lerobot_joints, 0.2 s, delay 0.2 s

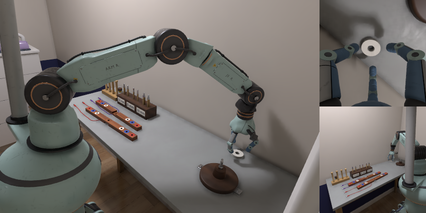R joints 35 58 60 8 53 -150, 533 -380 48, 6 0 -100, -34 94 -2, 64, tips 0 -40 146, 35 20 147, -34 20 147. Torso joints 287. Base. Camera -211 -629 575, 65 62 -44, 70 -71 3
{"j1.pos": 35.3, "j2.pos": 58.5, "j3.pos": 60.1, "j4.pos": 8.0, "j5.pos": 53.1, "j6.pos": -149.5, "grip.pos": 45, "thumb_x.pos": 0.0, "thumb_y.pos": -39.9, "thumb_z.pos": 146.4, "index_x.pos": 34.6, "index_y.pos": 19.8, "index_z.pos": 146.5, "middle_x.pos": -34.4, "middle_y.pos": 20.0, "middle_z.pos": 146.9, "t1.pos": 287.4, "forward.pos": 0.0, "left.pos": 0.0, "turn_left.pos": 0.0}

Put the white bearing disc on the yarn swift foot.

{"j1.pos": 34.7, "j2.pos": 63.4, "j3.pos": 54.8, "j4.pos": 6.6, "j5.pos": 54.5, "j6.pos": -148.1, "grip.pos": 28, "thumb_x.pos": 0.0, "thumb_y.pos": -27.4, "thumb_z.pos": 146.4, "index_x.pos": 24.3, "index_y.pos": 13.6, "index_z.pos": 146.5, "middle_x.pos": -23.0, "middle_y.pos": 13.8, "middle_z.pos": 146.9, "t1.pos": 287.3, "forward.pos": 0.0, "left.pos": 0.0, "turn_left.pos": 0.0}
